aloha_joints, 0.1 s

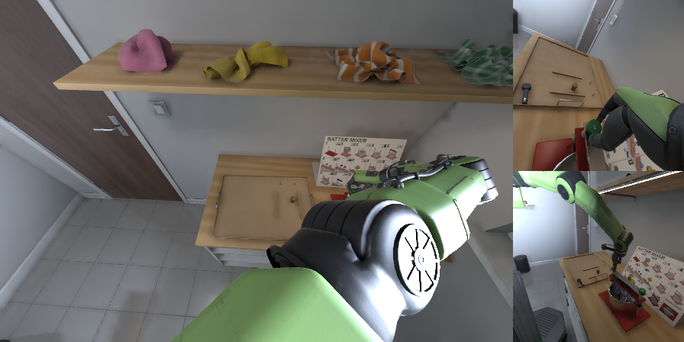R joints -57 70 45 53 60, 121 -659 194, 0 1 -100, 98 21 0, 12, tips 15 28 125, 15 66 125, 6 45 69, -10 41 61. Torso joints 928. Base. Head -41 53. Camera 106 -50 875, 46 -40 -80, -65 -76 0
[-0.990, 1.219, 0.786, 0.927, 1.048, 0.13, 0.015, 0.028, 0.125, 0.015, 0.066, 0.125, 0.006, 0.045, 0.069, -0.010, 0.041, 0.061, 0.928, 0.000, 0.000, 0.000, -0.713, 0.919]

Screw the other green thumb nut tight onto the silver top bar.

[-0.990, 1.219, 0.787, 0.927, 1.049, 0.19, 0.014, 0.024, 0.124, 0.015, 0.069, 0.124, 0.006, 0.045, 0.068, -0.010, 0.041, 0.061, 0.928, 0.000, 0.000, 0.000, -0.711, 0.919]
